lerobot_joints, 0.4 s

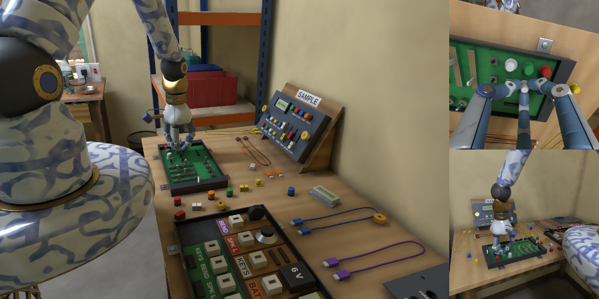R joints -56 43 -6 109 9 27 -27, 337 343 34, 0 1 -100, 33 94 1, 13, tips 0 -14 146, 13 7 146, -13 7 146. Torso joints 575. Base. Camera 200 -479 426, 30 85 -43, 95 -32 1
{"j1.pos": -55.8, "j2.pos": 43.3, "j3.pos": -6.0, "j4.pos": 109.3, "j5.pos": 9.3, "j6.pos": 27.4, "j7.pos": -27.3, "grip.pos": 9, "thumb_x.pos": 0.0, "thumb_y.pos": -14.1, "thumb_z.pos": 146.0, "index_x.pos": 13.1, "index_y.pos": 7.3, "index_z.pos": 146.1, "middle_x.pos": -12.6, "middle_y.pos": 7.0, "middle_z.pos": 146.2, "t1.pos": 574.7, "forward.pos": 0.0, "left.pos": 0.0, "turn_left.pos": 0.0}

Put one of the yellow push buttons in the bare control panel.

{"j1.pos": -56.0, "j2.pos": 42.5, "j3.pos": -6.2, "j4.pos": 109.5, "j5.pos": 9.2, "j6.pos": 28.1, "j7.pos": -27.0, "grip.pos": 15, "thumb_x.pos": 0.0, "thumb_y.pos": -18.9, "thumb_z.pos": 146.0, "index_x.pos": 16.7, "index_y.pos": 9.3, "index_z.pos": 146.1, "middle_x.pos": -16.7, "middle_y.pos": 9.9, "middle_z.pos": 146.2, "t1.pos": 574.8, "forward.pos": 0.0, "left.pos": -0.1, "turn_left.pos": 0.0}
